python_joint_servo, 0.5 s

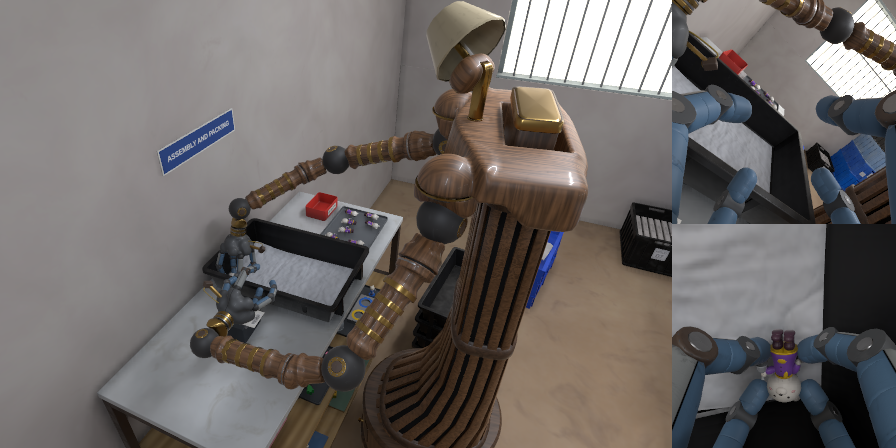R joints 13 71 -97 52 91 -59 0, 838 27 842, 5 29 -95, 79 57 22, 40, tips 0 -29 178, 29 0 178, 1 31 179, -31 -1 179. L joints 66 52 -86 75 143 -89 84, 636 237 1050, -14 -99 0, 0 0 100, 82, tips 0 51 179, 51 0 179, 0 -51 179, -51 0 179. Torso joints 417. Base. Camera 107 1251 2067, 21 -79 -58, -97 -25 0
right.servo_j([0.223, 1.239, -1.692, 0.916, 1.580, -1.037, 0.007])
right.gripper.move(0.040)
right.move_thumb(0.000, -0.029, 0.178)
right.move_index(0.029, 0.000, 0.178)
right.move_middle(0.001, 0.031, 0.179)
right.move_ring(-0.031, -0.001, 0.179)
left.servo_j([1.151, 0.914, -1.499, 1.307, 2.487, -1.549, 1.461])
left.gripper.move(0.082)
left.move_thumb(0.000, 0.051, 0.179)
left.move_index(0.051, 0.000, 0.179)
left.move_middle(0.000, -0.051, 0.179)
left.move_ring(-0.051, 0.000, 0.179)
torso.move(0.417)
base.move(0.000, 0.000, 0.000)

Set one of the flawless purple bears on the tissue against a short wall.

right.servo_j([0.200, 1.213, -1.688, 0.879, 1.564, -1.011, -0.006])
right.gripper.move(0.042)
right.move_thumb(0.000, -0.030, 0.179)
right.move_index(0.030, 0.000, 0.178)
right.move_middle(0.001, 0.032, 0.179)
right.move_ring(-0.033, -0.001, 0.180)
left.servo_j([1.148, 0.914, -1.498, 1.304, 2.488, -1.550, 1.461])
